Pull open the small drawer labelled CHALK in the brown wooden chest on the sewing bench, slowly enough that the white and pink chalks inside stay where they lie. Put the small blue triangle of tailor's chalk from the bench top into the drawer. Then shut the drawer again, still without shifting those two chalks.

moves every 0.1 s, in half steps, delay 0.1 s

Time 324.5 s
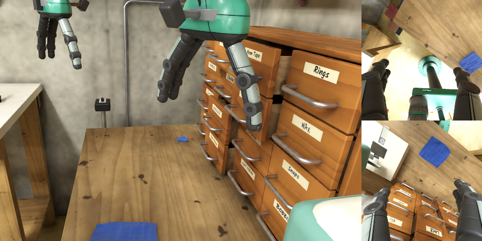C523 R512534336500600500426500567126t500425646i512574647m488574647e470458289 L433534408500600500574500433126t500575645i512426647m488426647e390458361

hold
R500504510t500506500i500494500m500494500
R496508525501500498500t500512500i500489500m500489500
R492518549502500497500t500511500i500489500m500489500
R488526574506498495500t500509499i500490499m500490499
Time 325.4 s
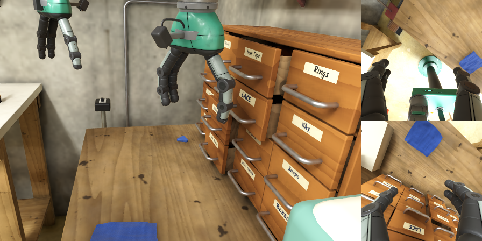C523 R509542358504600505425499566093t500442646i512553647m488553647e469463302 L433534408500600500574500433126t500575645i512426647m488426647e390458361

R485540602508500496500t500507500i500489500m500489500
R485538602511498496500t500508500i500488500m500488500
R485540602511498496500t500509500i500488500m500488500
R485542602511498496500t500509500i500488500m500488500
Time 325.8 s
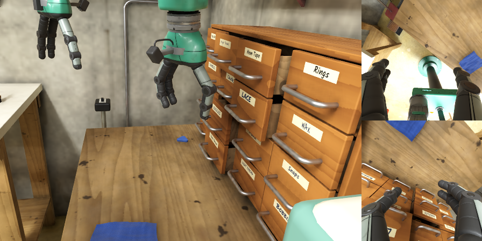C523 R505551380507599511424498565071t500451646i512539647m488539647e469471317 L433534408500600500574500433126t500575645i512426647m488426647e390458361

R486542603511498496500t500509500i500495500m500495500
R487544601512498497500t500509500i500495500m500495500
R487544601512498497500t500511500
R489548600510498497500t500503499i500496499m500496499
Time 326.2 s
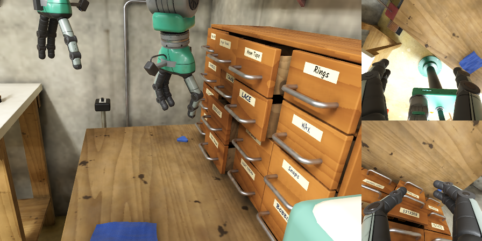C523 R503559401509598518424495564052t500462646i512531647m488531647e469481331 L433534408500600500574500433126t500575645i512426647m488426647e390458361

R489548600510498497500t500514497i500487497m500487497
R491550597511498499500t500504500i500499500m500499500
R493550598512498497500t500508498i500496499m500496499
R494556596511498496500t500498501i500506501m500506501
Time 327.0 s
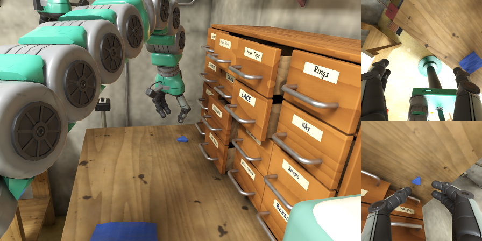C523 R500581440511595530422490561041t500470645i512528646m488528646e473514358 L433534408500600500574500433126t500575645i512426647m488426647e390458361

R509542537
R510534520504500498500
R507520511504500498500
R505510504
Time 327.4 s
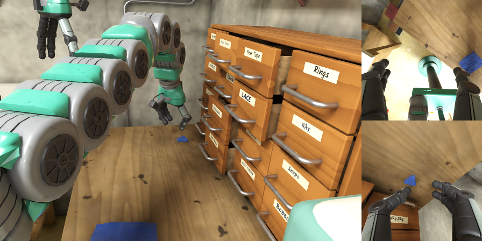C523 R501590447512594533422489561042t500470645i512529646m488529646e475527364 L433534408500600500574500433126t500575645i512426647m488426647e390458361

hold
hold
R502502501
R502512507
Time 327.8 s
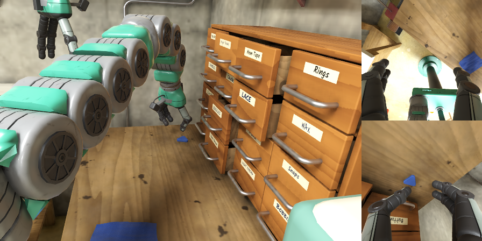C523 R502590447512593534422488561042t500470645i512529646m488529646e475527363 L433534408500600500574500433126t500575645i512426647m488426647e390458361

R503522512
R503530515
R502536514
R501534511
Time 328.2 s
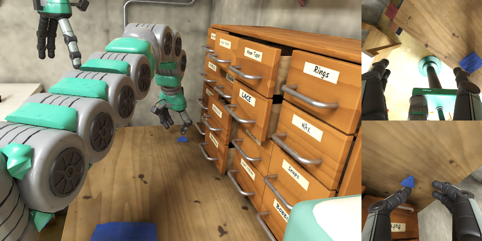C523 R502595450512594533422488561042t500470645i512529646m488529646e476533366 L433534408500600500574500433126t500575645i512426647m488426647e390458361

R501518506
R496512495497500500500
R489510484492500504500
R482510474488500506500
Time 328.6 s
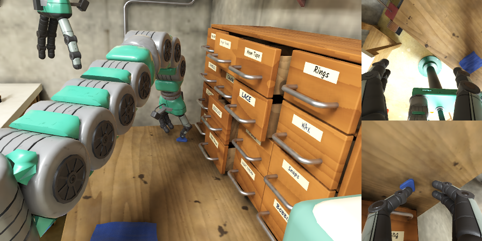C523 R502598449512594531422490561039t500472644i512529646m488529646e475537367 L433534408500600500574500433126t500575645i512426647m488426647e390458361

R480510464485500509500t500497502
R475510458483500509500t500496502
R475510458481500508500t500495502
R475510458481500508500t500494502
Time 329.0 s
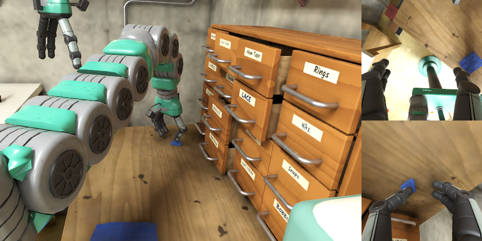C523 R498598443509597522422493562039t500473645i512529646m488529646e475535367 L433534408500600500574500433126t500575645i512426647m488426647e390458361

R476510456480502510500t500494502e490488503
R476510456480502510500t500493502e485484503
R473510459481500508500t500493502
R480512464484500508500
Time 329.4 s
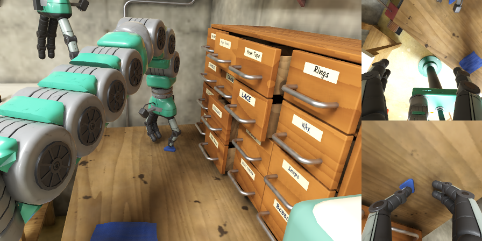C523 R493598434504599509422497563041t500470646i512529646m488529646e472531367 L433534408500600500574500433126t500575645i512426647m488426647e390458361

R485510473488500506500
R493500482
R501490488e499500502
R514484485498500503500t500499500e500494500
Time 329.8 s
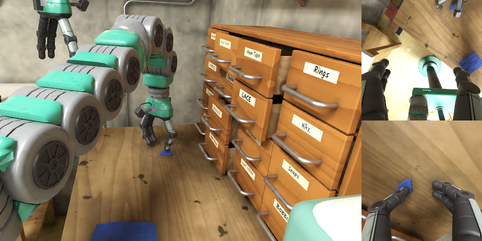C523 R490598429502600503422500563046t500466647i512529646m488529646e471531367 L433534408500600500574500433126t500575645i512426647m488426647e390458361

R522484482498498503500t500503499
R526490480497498500500t500504499
R525498481497498500500
R517504488
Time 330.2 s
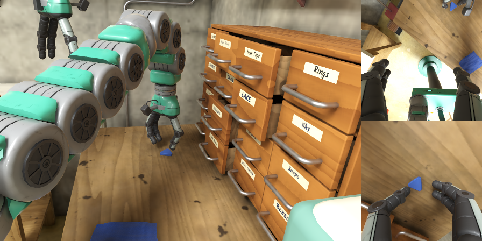C523 R495595425500600501422500562043t500469646i512529646m488529646e472529366 L433534408500600500574500433126t500575645i512426647m488426647e391458361

R512506494 L500500500
R504506498
hold
R500500500
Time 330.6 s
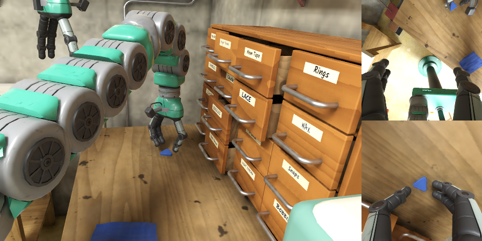C523 R497597424500600500421500562042t500469646i512529646m488529646e474528365 L433534408500600500574500433126t500575645i512426647m488426647e390458361

hold
R500502500
R502512497
R503522492
R503526492
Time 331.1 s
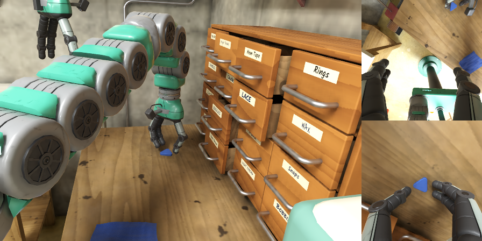C523 R497598423500600500421500562042t500469646i512529646m488529646e474528365 L433534408500600500574500433126t500575645i512426647m488426647e390458361

R502520497
R500514500
hold
Rt500505500i500496500m500496500
hold
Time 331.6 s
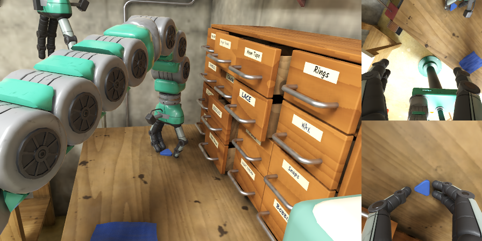C523 R497601423500600500421500562042t500470645i512529646m488529646e474526364 L433534408500600500574500433126t500575645i512426647m488426647e390458361

hold
Rt500505500i500496501m500496501
Rt500505500i500496501m500496501
Rt500506500
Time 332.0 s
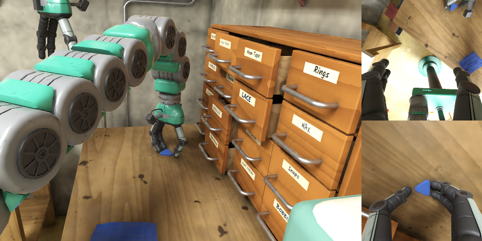C523 R497601423501600500421500562036t500472646i512525646m488525646e474526364 L433534408500600500574500433126t500575645i512426647m488426647e390458361

Rt500506500i500495500m500495500
Rt500506500i500495500m500494500
Rt500506500i500494500
Rt500503499i500498499m500498499
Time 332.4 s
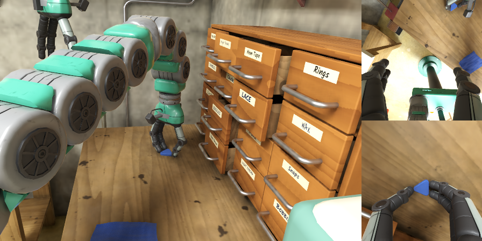C523 R497600423500600500421500562030t500475646i512522647m488522647e474526364 L433534408500600500574500433126t500575645i512426647m488426647e390458361

Rt500505498i500498499m500497499
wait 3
R500508500 L510502503498498496500t500494500i500506500m500506500
R500500497500502500500 L524502506497494490500t500489500i500511500m500511500
R499482492500504500500 L542504507495488484500t500488500i500512500m500512500
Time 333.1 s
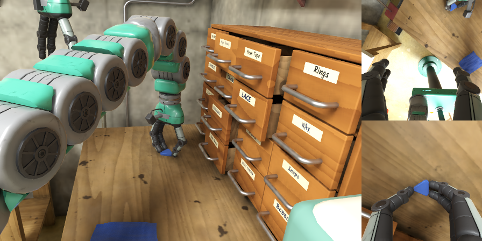C523 R497601423500600501421500562029t500475645i512522646m488521647e474526364 L434534408501600500574499433126t500574646i512427647m488427647e390458362

R498458486500508500500i500497499 L557506508494482478500t500490500i500511500m500511500
R502432474503514500500 L570510511492480471500t500493500i500511500m500511500
R505414461504520498500 L577512512492478468500t500495500i500511500m500511500
R508404451504524498500 L581512512491476465500t500495500i500511500m500511500
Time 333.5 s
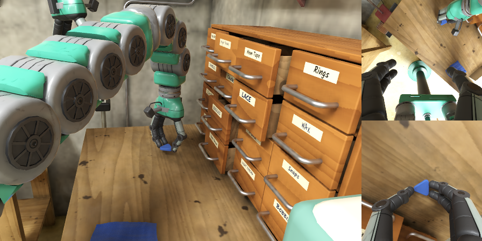C523 R497593420501600502425499566029t500476645i512522646m488522647e474518361 L445535410516599496580485442101t500560646i512442647m488442647e390460367

R512404446504524498500 L583512511491476465500t500494500i500511500m500511500
R517408442503526500500 L583510511493476464500t500492500i500511500m500511500
R518406441504526501500 L584510509494476465500t500492500i500511500m500511500
R521412440503526500500 L584512509494476465500t500491500i500512500m500512500
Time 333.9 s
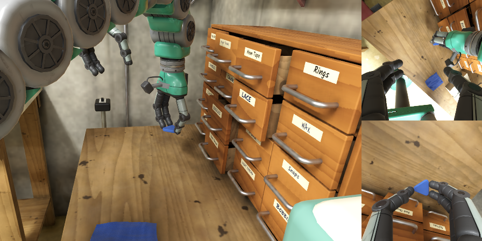C523 R500573409503600505438498579029t500476645i512522646m488522647e472498348 L463538412540592494582462458081t500553646i512455647m488455647e390464373

R524408440504526498500 L584514506493476464500t500491500i500512500m500512500
R528412441503526500500 L581514507493476464500t500491500i500512500m500512500
R529410439504526501500 L582512505493476464500t500491500i500512500m500512500
R531416440503524500500 L583516504491476465500t500490500i500506500m500506500
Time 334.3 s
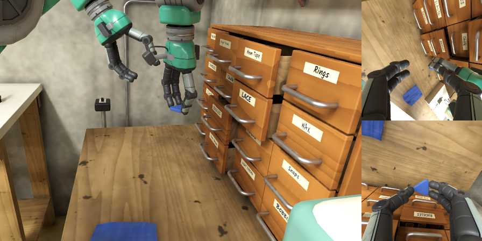C523 R506552394504600508456494590029t500476645i512522646m488522647e473481331 L483540414563577499575438476054t500541646i512471647m488471647e392472377

R532414442503524500500 L584516502493476464500t500488500i500505500m500505500
R533420447503524500500 L584516502493474464500t500487500
R533430454503522500500 L584518496493476467500t500496499i500505499m500505499
R524452466501514498500 L579520493493476467500t500488496i500511497m500511497
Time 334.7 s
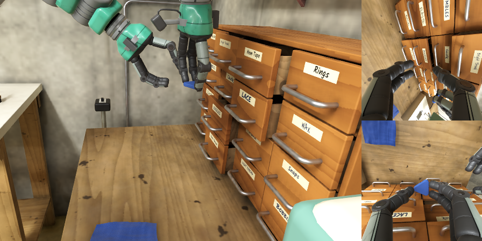C523 R511536384506599511471492595029t500476645i512522646m488522647e475474323 L499543415578562505562422491036t500530646i512476647m488476647e395478379

R517470478501510498500 L573518493494478468500t500498500i500501500m500501500
R507486491 L562518492495480474500t500491498i500504499m500504499
R502494497 L551518489496484479500t500501501i500495501m500495501
L537514488495488484500t500501501i500496501m500496501
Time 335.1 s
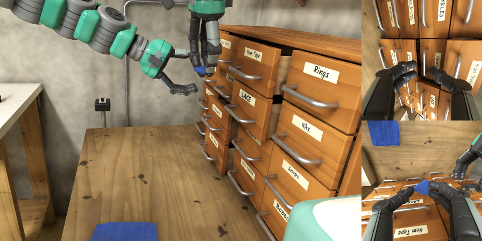C523 R515528379508599512478490597029t500476645i512522646m488522647e476471319 L515547415588545515545411503024t500523645i512482646m488482646e399490382

L526512490497492488500
L515506494
L506504495500498497500
hold
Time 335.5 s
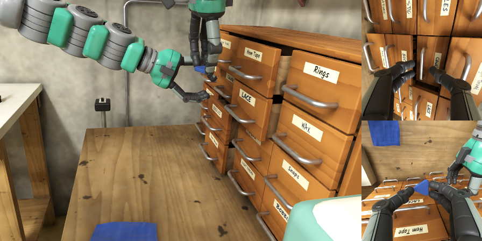C523 R515528379508599511478491597029t500476645i512522646m488522647e476471319 L521549413590538519537408508028t500524646i512478647m488478647e401499384

L501500498
hold
hold
L510502503t500497500i500503500m500503500
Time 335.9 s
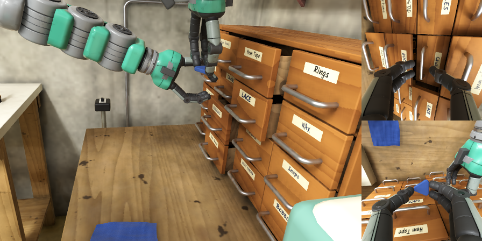C523 R515528379508599511478491597029t500476645i512522646m488522647e476471320 L521549413590538520537407508028t500524646i512478647m488478647e401499384

L524508506t500496499i500503499m500503499
L535512507t500486496i500511497m500511497
L537514508t500497500i500503500m500503500
L531512506t500492497i500507498m500507498
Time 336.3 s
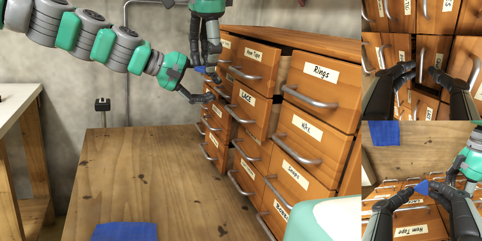C523 R515528379508599511478491597029t500476645i512522646m488522647e476471320 L525550414590538519537407508019t500519645i512482646m488482646e406501383

L520510503t500504502i500498501m500498501
L509502502501498498500i500498501m500498501
L502500501t500504502
hold
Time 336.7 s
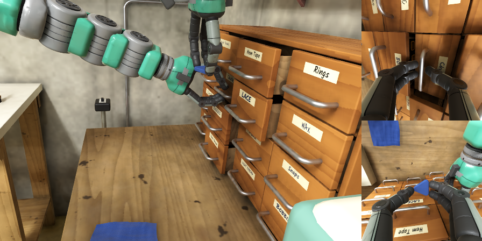C523 R515528379508599511478491597029t500476645i512522646m488522647e476471320 L530552415590538520537407508015t500516645i512485646m488485646e411503382

Lt500498500i500502500m500502500
Lt500495500i500505500m500505500
Rm500496499
Lt500495500i500505500m500505500
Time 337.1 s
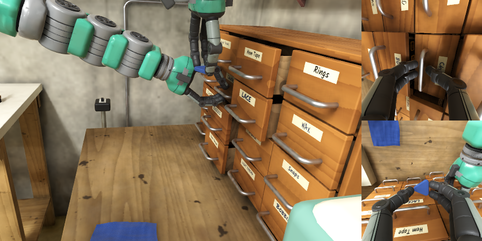C523 R515528379508599511478491597029t500476645i512522646m488522647e476471320 L530552415591537520536407508012t500515645i512486646m488486646e410504382

Lt500495500i500505500m500505500
Lt500495500i500505500m500505500
Lt500495500i500505500m500505500
Lt500495500i500505500m500505500
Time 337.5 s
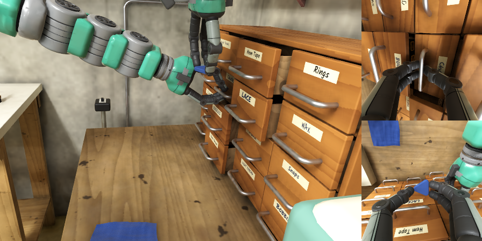C523 R515528379508599511478491597029t500476645i512522646m488522647e476471320 L530552415591537520536407508001t500509645i512491647m488491647e410504382

Lt500497499i500503499m500503499
Lt500486493i500510495m500510495
L497500500t500476484i500518489m500518489
L493500499t500473481i500522487m500522487
L487500497i500519489m500519489
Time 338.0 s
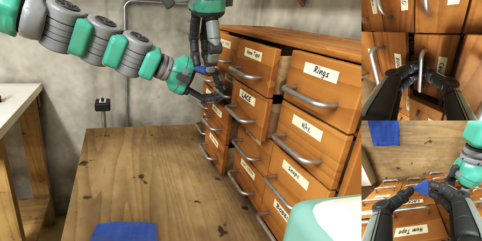C523 R515528379508599511478491597029t500476645i512522646m488522647e476471320 L530552415591537520536407508000t500503643i512497645m488496645e410504383

L481500495t500478485i500519490m500519490
L475500493
L466500492
L462500491
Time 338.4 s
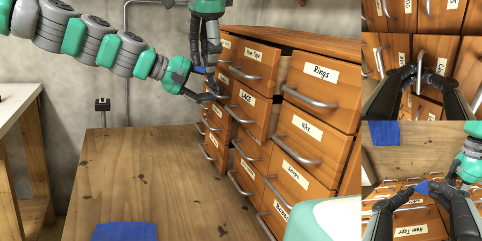C523 R515528379508599511478491597029t500476645i512522646m488522647e476471320 L526552414591537520536407508000t500500641i512498644m488498644e406503383

L461500492
L459500491
L457500490
L456500491
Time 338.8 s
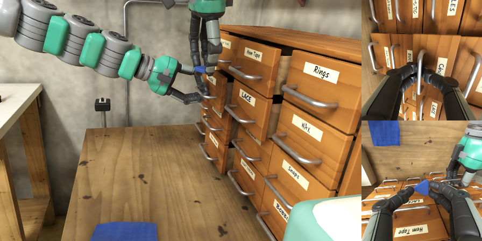C523 R515528379508599511478491597029t500476645i512522646m488522647e476471320 L518552412591537521536407508000t500500641i512499644m488499644e397503385

L458500493
R500500503 L459500491
R498500516504500498500 L459498491
R496502532509500495500 L459498491
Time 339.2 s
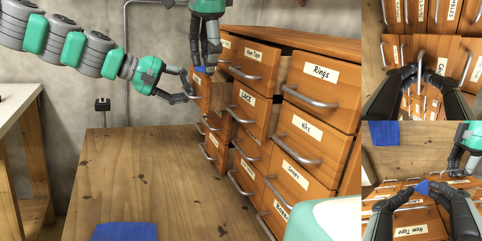C523 R515528379508599511478490597029t500476645i512522646m488522647e476471320 L508552410591537521536407508000t500500641i512499644m488499644e385503387

R493502558517500491500 L461500492
R491502577524500488500 L462500493
R488504587527500488500 L468500493
R487504586527498488500 L473500492
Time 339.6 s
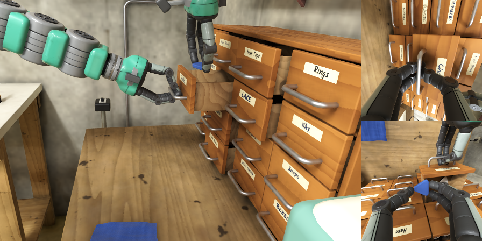C523 R514529390513597522478482596029t500476645i512522646m488522647e473472322 L501552408591537521536407508000t500500641i512499644m488499644e379503387

R490502575524498488500 L481500495
R492500562522500492500 L486500499
R496502545516500495500
R497502530512500497500
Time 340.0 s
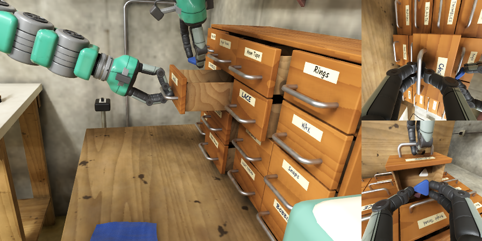C523 R512529406520591537475468592029t500476645i512522646m488522647e469473325 L496552407591537520536407508000t500500641i512499644m488499644e375502387

R498502516
R498498509504500498500
L498500499
hold
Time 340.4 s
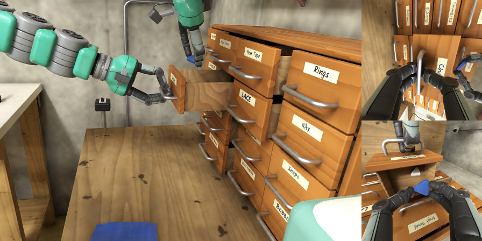C523 R512529411521588542475464590029t500476645i512522646m488522647e469474325 L496552407591537520536407508000t500500641i512499644m488499644e375502387

R500500500
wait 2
R502506501496500495500
R504512501493500489500
R508520503488500486500
